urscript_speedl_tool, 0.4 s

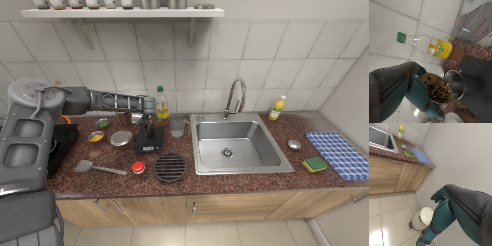R 514 500 -283, 0 100 0, 73 0 68, 96, tips 15 -12 123, 21 106 124, 4 106 125, -13 107 122. L -249 549 656, -59 80 10, -17 0 -99, 80, tips 17 3 125, 21 -91 126, 3 -92 125, -13 -91 121. Base. Head 47 42. Camera 1538, 0 67 74, 100 0 0

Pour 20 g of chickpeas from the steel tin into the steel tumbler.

speedl(in_tool([0.000, 0.000, 0.000, 0.00, 0.00, 0.00]), a=5) # right
rq_move(0) # right
set_thumb([0.000, 0.000, 0.000]) # right
set_index([0.000, 0.000, 0.000]) # right
set_middle([0.000, 0.000, 0.000]) # right
set_ring([0.000, 0.000, 0.000]) # right
speedl(in_tool([-0.018, -0.001, 0.010, 0.00, 0.49, 0.00]), a=5) # left
rq_move(83) # left
set_thumb([0.000, 0.000, 0.000]) # left
set_index([0.000, 0.000, 0.000]) # left
set_middle([0.000, 0.000, 0.000]) # left
set_ring([0.000, 0.000, 0.000]) # left
set_base([0.000, 0.000, 0.000])
set_head([0.00, 0.00])
